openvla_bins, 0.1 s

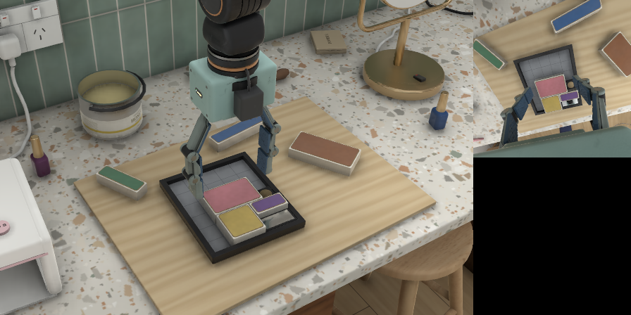R -8 22 934, -2 77 64, 87 -30 39, 98. Camera 682, 2 -77 -64

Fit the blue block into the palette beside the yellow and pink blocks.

129 118 140 127 124 125 218
